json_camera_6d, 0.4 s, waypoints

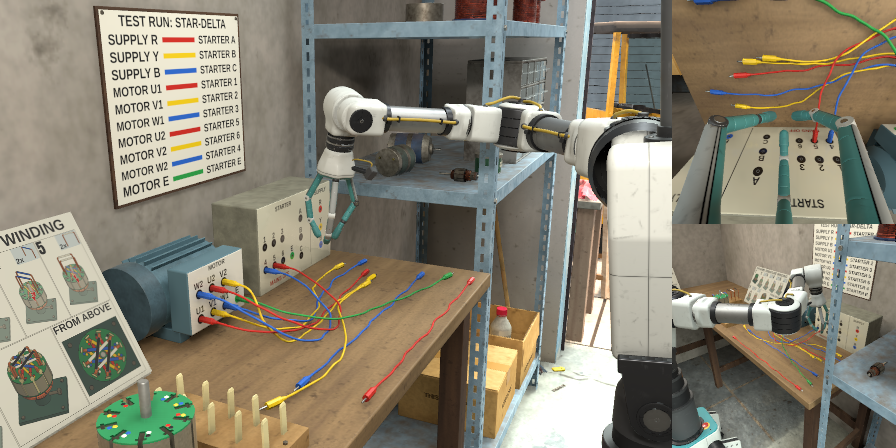R -21 26 1455, -14 91 38, -85 9 -52, 27, tips 0 -20 199, 17 10 199, -17 10 200. Base. Camera 533, -1 -96 -27
{"arm": {"position": [-0.021, 0.026, 1.455], "rotation": [0.514, 0.397, -0.761, -0.847, 0.095, -0.523], "gripper": 0.027, "thumb": [0.000, -0.020, 0.199], "index": [0.017, 0.010, 0.199], "middle": [-0.017, 0.010, 0.200]}, "base": [0.000, 0.000, 0.000]}

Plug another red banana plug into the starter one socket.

{"arm": {"position": [0.030, 0.027, 1.489], "rotation": [0.034, 0.361, -0.932, -0.999, 0.014, -0.031], "gripper": 0.028, "thumb": [0.000, -0.019, 0.199], "index": [0.016, 0.010, 0.199], "middle": [-0.018, 0.010, 0.199]}, "base": [0.000, 0.000, 0.000]}
